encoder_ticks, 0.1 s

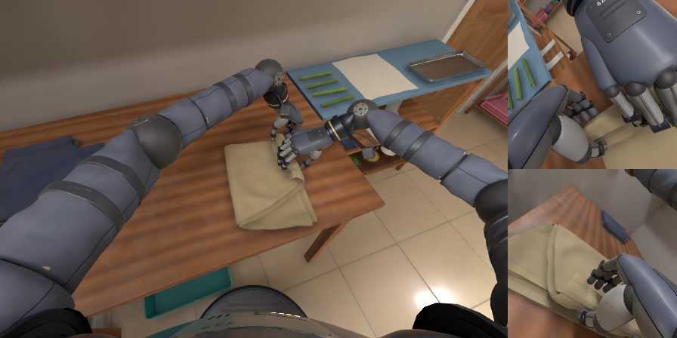R joints 54 43 -65 85 116 -67 -77, 497 -119 48, -5 28 -96, -17 94 28, 41, tips 15 19 124, 21 75 126, 4 75 126, -12 76 121, -28 78 110. L joints 73 -6 -75 42 77 -69 -32, 609 -95 51, -6 24 -97, -24 94 25, 39, tips 15 -20 125, 21 -74 125, 4 -74 125, -13 -75 122, -27 -76 109. Torso joints 657. Base. Camera 122 -1 577, 57 -1 -82, -1 -100 0
2661,2541,1310,3012,3369,1289,1176,41,15,19,124,21,75,126,4,75,126,-12,76,121,-28,78,110,2874,1978,1198,2528,2927,1268,1688,39,15,-20,125,21,-74,125,4,-74,125,-13,-75,122,-27,-76,109,657,0,0,2048

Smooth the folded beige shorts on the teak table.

2685,2541,1288,3035,3325,1293,1221,46,15,16,124,21,78,126,4,78,125,-12,79,121,-28,80,110,2867,2015,1187,2582,2951,1305,1697,45,15,-17,125,21,-77,125,4,-77,125,-13,-78,122,-27,-79,109,657,0,0,2048
